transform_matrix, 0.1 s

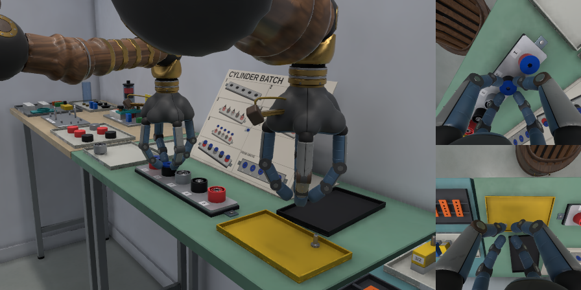R 519 -384 114, 0 0 -100, 71 70 0, 23, tips 0 -21 179, 21 0 178, 0 21 178, -21 0 179. L 522 67 53, 0 0 -100, 12 99 0, 34, tips 0 27 178, 27 -2 178, -2 -27 178, -27 2 178. Base. Camera 11 -828 371, 58 77 -26, 80 -60 1
right matrix: -0.700 0.714 0.002 0.519 0.714 0.700 -0.001 -0.384 -0.002 0.001 -1.000 0.114; gripper: 0.023; thumb: 0.000 -0.021 0.179; index: 0.021 0.000 0.178; middle: 0.000 0.021 0.178; ring: -0.021 0.000 0.179
left matrix: -0.992 0.122 0.002 0.522 0.122 0.992 0.001 0.067 -0.002 0.001 -1.000 0.053; gripper: 0.034; thumb: 0.000 0.027 0.178; index: 0.027 -0.002 0.178; middle: -0.002 -0.027 0.178; ring: -0.027 0.002 0.178
base: 0.000 0.000 0.000

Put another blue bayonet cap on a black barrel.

left matrix: -0.991 0.130 0.002 0.522 0.130 0.991 0.000 0.067 -0.002 0.000 -1.000 0.052; gripper: 0.037; thumb: 0.000 0.029 0.178; index: 0.029 -0.002 0.178; middle: -0.002 -0.029 0.178; ring: -0.029 0.002 0.178
